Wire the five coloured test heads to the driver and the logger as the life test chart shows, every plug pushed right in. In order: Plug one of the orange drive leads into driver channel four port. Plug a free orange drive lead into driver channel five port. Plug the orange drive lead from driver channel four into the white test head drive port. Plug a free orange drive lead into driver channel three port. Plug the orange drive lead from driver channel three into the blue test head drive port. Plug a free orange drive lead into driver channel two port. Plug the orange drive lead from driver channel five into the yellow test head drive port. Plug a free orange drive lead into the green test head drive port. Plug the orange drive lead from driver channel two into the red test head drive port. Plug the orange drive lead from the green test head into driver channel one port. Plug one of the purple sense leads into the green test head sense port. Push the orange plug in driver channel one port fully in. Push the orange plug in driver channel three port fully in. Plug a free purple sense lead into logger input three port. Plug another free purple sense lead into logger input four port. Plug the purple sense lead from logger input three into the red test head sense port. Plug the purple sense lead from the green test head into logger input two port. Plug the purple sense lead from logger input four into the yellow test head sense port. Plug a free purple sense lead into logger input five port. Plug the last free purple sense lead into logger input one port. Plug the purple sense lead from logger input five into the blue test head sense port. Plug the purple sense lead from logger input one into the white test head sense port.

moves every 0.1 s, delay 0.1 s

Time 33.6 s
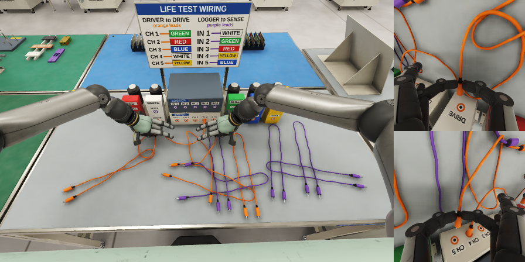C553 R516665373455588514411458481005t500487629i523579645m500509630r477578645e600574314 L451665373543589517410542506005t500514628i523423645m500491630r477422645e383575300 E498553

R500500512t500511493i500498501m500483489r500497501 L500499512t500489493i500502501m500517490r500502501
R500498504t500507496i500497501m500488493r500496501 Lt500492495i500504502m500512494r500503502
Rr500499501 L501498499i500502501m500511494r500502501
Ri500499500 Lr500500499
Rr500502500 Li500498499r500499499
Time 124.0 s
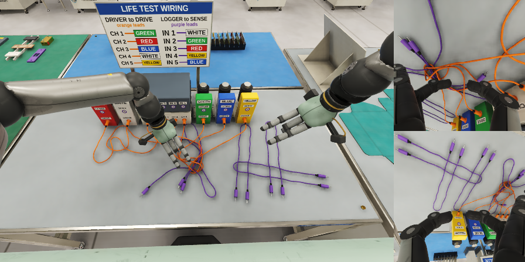C553 R572612340484597516406489469023t500479628i523602630m500520630r477603629e635540276 L474656352523597500453512588026t500522629i523400631m500479631r477398629e397560313 E498553

L499517539
L498511529
L498505518
L498501509
L499500503
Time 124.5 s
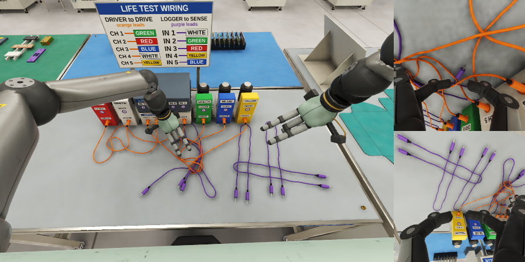C553 R572612339484597516406489469023t500479628i523602630m500520630r477603629e635540276 L474664368523597500455511589026t500522629i523400631m500479631r477398629e410565318 E498553

hold
hold
Lt500502500m500499500
Lm500498500
Lt500502500
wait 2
L501501499500497499500
L502503498500492499500
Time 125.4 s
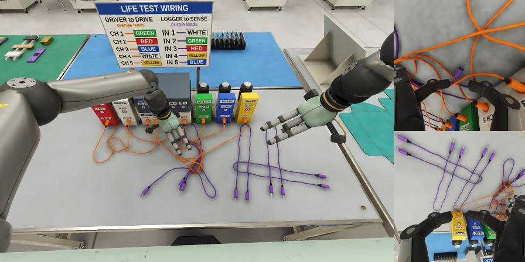C553 R572612339484597516406489469023t500479628i523602630m500520630r477603629e635540276 L474664369523597500455510589030t500524629i523400631m500477631r477398629e411565319 E498553

L502505498500487500500
L502507498500483500500e500506499
L502507498501482500500
L501507498501484500500t500501500
L499509498500490500500
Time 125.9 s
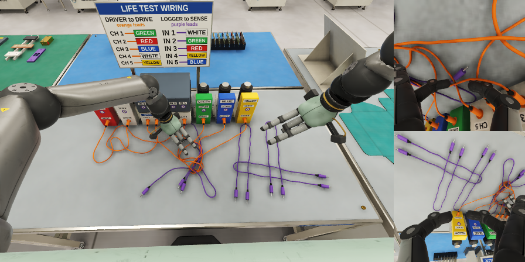C553 R572612339484597516406489469023t500479628i523602630m500520630r477603629e635540276 L475667369522597506434510574030t500524629i523400631m500477631r477398629e409568318 E498553

L498511499500495500500
L499511499
L499510498t500498500i500498498m500502500
L500507497t500495500m500505500
L499504497
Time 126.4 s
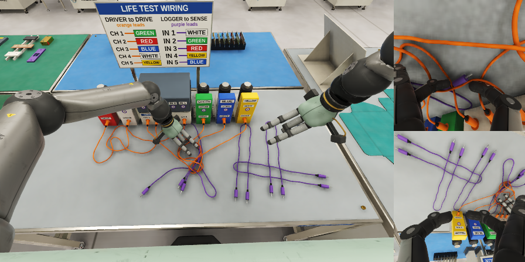C553 R572612339484597516406489469023t500479628i523602630m500520630r477603629e635540276 L475672370521597509427510567031t500526629i523400631m500477631r477398629e410571317 E498553

Lt500500501m500505500
Lt500501500m500505500
Lm500505500
Lm500505500
Lm500505500
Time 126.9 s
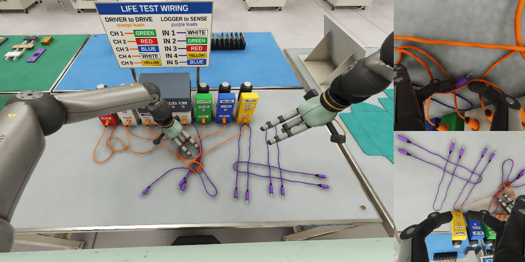C553 R572612340484597516406489469023t500479628i523602630m500520630r477603629e635540276 L475672370521597509427510568025t500525629i523400632m500482631r477398629e410572317 E498553

Lm500505500
Lm500506500
Lt500496500m500503498r500501501
Lt500497501m500501500r500499500
Lt500494501
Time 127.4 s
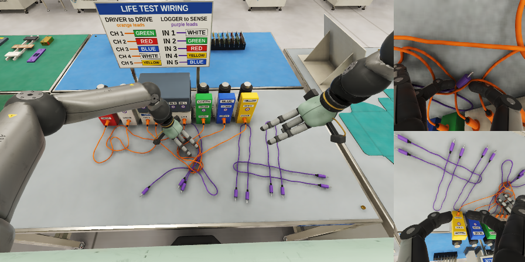C553 R572612340484597516406489469023t500479628i523602630m500520630r477603629e635540276 L476672370522597509427510567022t500525628i523400632m500486631r477398629e410572317 E498553

Lt500498500m500501499
Lt500496499i500498498m500506498r500502502
Lt500499500i500497497m500502500r500501501
Lm500505500
Lt500496499i500497497m500503498
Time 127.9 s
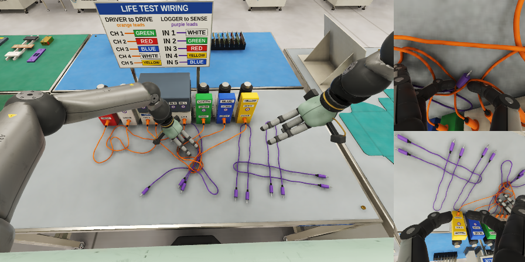C553 R572612340484597516406489469023t500479628i523602630m500520630r477603629e635540276 L475673370521597509427510567019t500523629i523401632m500486631r477398629e410572317 E498553

Lt500493498i500499499m500507496r500503502
Lt500496499i500497497m500503498r500500499
Lt500495499i500498499m500507497r500503502
Lt500493498i500502501m500509496r500506504
Li500505504m500509496
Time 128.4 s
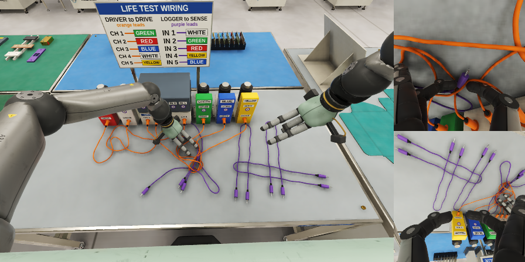C553 R572612339484597516406489469023t500479628i523602630m500520630r477603629e635540276 L475673370521597509427510568015t500521628i523402633m500489629r477400630e410572317 E498553

Lt500493498i500506505m500509496r500506505
Lt500493498i500507505r500506504
Lt500493498m500508496r500506504
Lt500493498m500508496r500507504
Lt500493498i500506504m500509496r500506504
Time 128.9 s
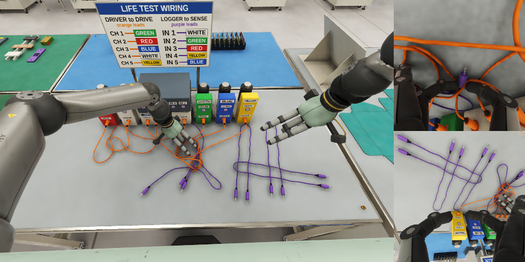C553 R572612339484597516406489469023t500479628i523602630m500520630r477603629e635540276 L475673370521597509427510568009t500519628i523408638m500492629r477409637e410572317 E498553

Lt500493498i500507504r500506503
L499501497t500493498i500507504m500509495r500505503
L498501497t500492498r500505503
L496502496i500507504m500509494
L493502496i500507504r500504503
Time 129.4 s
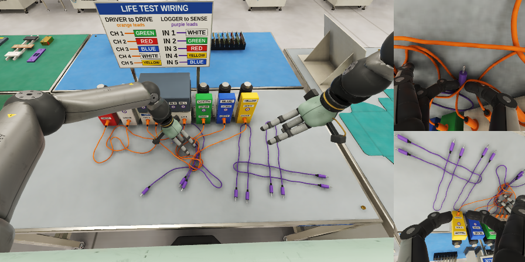C553 R572612339484597516406489469023t500479628i523602630m500520630r477603629e635540276 L475672370522597509427510568007t500517628i523412640m500493630r477416642e410571317 E498553

L490502496m500510494r500505503
L488503496
L487503496
L486503495t500493497
L486503496
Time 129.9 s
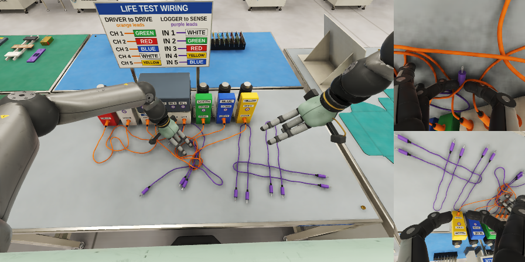C553 R572612339484597516406489469023t500479628i523602630m500520630r477603629e635540276 L471672369522597509427511568007t500516628i523413641m500492631r477422645e406571316 E498553

L488503496500499500500m500511493
L490503496
L492503495
hold
L494503496
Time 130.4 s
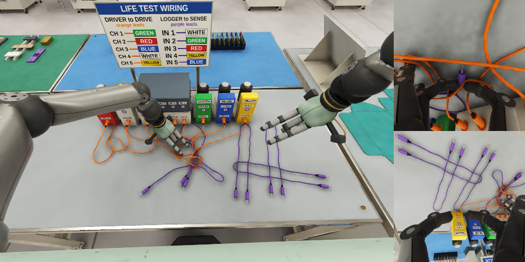C553 R572612339484597516406489469023t500479628i523602630m500520630r477603629e635540276 L468672369522597509427511568007t500516628i523414641m500492631r477422645e404571315 E498553

hold
hold
L493497491
L490491484
L485490470
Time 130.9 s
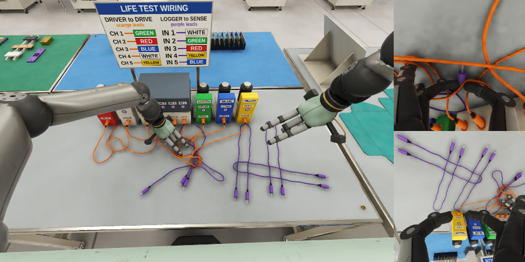C553 R572612339484597516406489469023t500479628i523602630m500520630r477603629e635540276 L467671368522597508427510568007t500516628i523416642m500492631r477422645e402570314 E498553

L481494457i500503501
L481501458500498500500
L484508466t500492497i500502500
L489513477e490503492
L493513486m500511493
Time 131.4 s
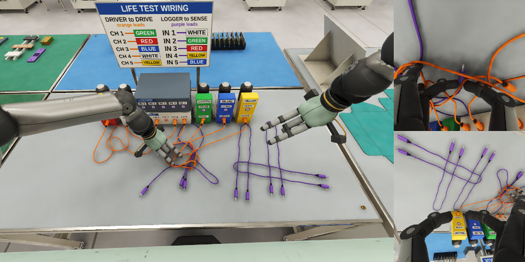C553 R572612339484597517406489469023t500479628i523602630m500520630r477603629e635540276 L460669353521597510425510565007t500516629i523425646m500492631r477422645e389570306 E498553

L495512490t500496497i500493497m500506495r500494497
L497509492t500501500i500489494m500496498r500484490
Lt500505501i500484490m500490499r500482489
Lt500506501i500484490m500489500
Lt500506500i500484489m500490500r500489492
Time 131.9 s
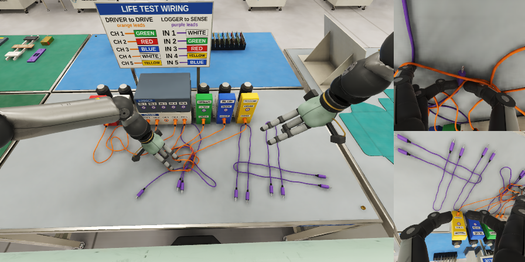C553 R572613339484597516406489469023t500479628i523602630m500520630r477603629e635540276 L459672350523597508426512566011t500517629i523413640m500488630r477410638e388571305 E498553

Lt500505500i500484487m500495500r500492494
Lt500505501i500484485m500499500
Li500485485
Li500487486
Lt500504502i500488487
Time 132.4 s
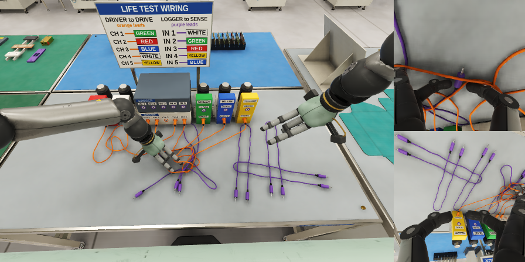C553 R572613339484597516406489469023t500479628i523602630m500520630r477603629e635540276 L459673350521597509426510567023t500521628i523399631m500480630r477398629e388571305 E498553

L500498496i500487486
L500495497
L500490497t500503502i500490489
L499486497i500493491
L499484498i500494493
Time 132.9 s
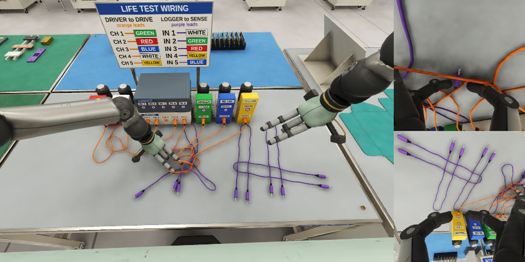C553 R572613339484597516406489469023t500479628i523602630m500520630r477603629e635540276 L459671350521597509426510567024t500522629i523394626m500480630r477397629e387570305 E498553

L500485498i500495494
L500489498
L500493498t500501500i500495494
Li500495494
Lt500499500i500495494
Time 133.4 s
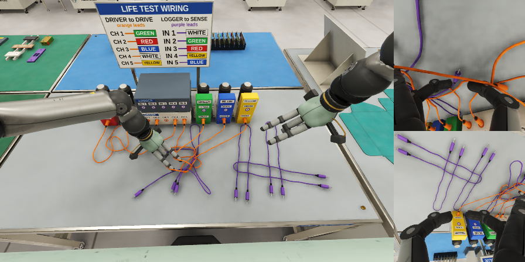C553 R572613339484597516406489469023t500479628i523602630m500520630r477603629e635540276 L459665349521597509426510567025t500523630i523394626m500480630r477397629e386567305 E498553

Li500497495
Li500497496
Li500497495
Lt500498499i500497495
Li500496494
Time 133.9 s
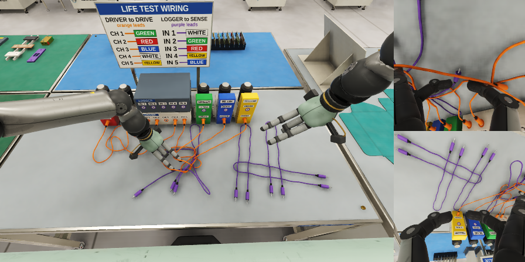C553 R572613339484597516406489469023t500479628i523602630m500520630r477603629e635540276 L459665349521597509426510567025t500523630i523397628m500480630r477397629e386567305 E498553

Li500496494
L499497500501500502500i500495492
L499494501502500505500i500494491
L499489502505500509500i500493490
L499485503508500514500i500493490
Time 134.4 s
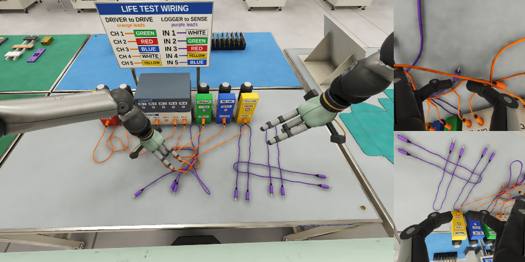C553 R572613339484597516406489469023t500479628i523602630m500520630r477603629e635540276 L459664350518598510426506567023t500521629i523396628m500480630r477397629e388566306 E498553

L499480504510499520500t500499500i500494490e535480524
L501476504511499524500t500499500i500494491e551467531
L503474503513498525500t500501500i500495492e569456532
L504473502514497526500t500501500i500496492e582453526
L500468504510498519500i500496493e565455513
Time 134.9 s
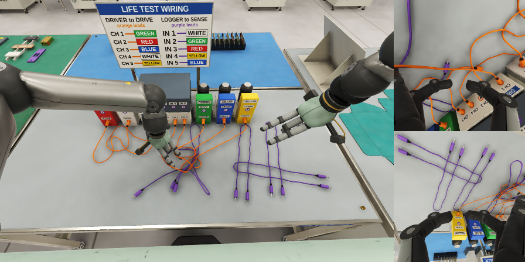C553 R572613339484597516406490469023t500479628i523602630m500520630r477603629e635540276 L459653352482594529430467563023t500521629i523392623m500480630r477397629e409552319 E498553

L496463507504499508500i500497494e529455500
L492468506i500498496e508459494
L493477504i500504504e506469494
L496486502i500505505e505481496
L500490501i500504504
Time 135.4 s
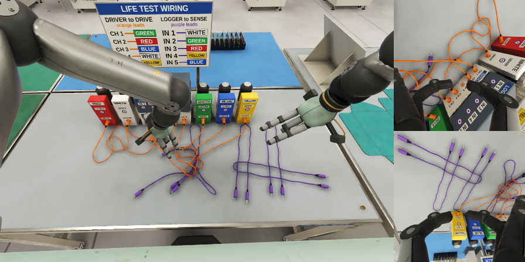C553 R572612339484597516406490469023t500479628i523602630m500520630r477603629e635540276 L457637355466587536436450558024t500522629i523393625m500480630r477397629e426529321 E498553

L500495499i500501501
hold
L499499499i500498498
hold
hold
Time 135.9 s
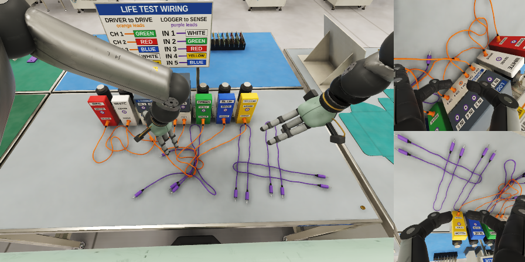C553 R572613339484597516406489469023t500479628i523602630m500520630r477603629e635540276 L456635356465587536436450558024t500522629i523399631m500480630r477397629e426526320 E498553

L499503502501500499500
L499507506502501498500
L499512509505504494500i500497497
L499516512508508490500
L500521514511511486500e456523495
